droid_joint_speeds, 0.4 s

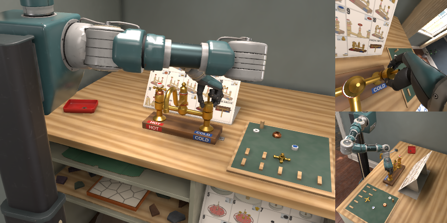R joints 74 79 -92 119 41 -81 101, 465 -382 1001, 0 0 -100, 61 -79 0, 30, tips 15 24 124, 23 69 125, 6 70 125, -10 43 56, -22 42 51. Torso joints 802. Base. Camera -636 -498 1512, 87 22 -45, 25 -97 2

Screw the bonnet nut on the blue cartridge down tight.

[0.09, -0.27, -0.04, -0.20, 0.26, -0.57, 0.75, 0.85, 0.001, 0.012, -0.007, 0.001, -0.004, -0.002, 0.001, -0.005, -0.002, 0.000, 0.000, 0.000, 0.000, 0.000, 0.000, 0.001, 0.000, 0.000, 0.000]
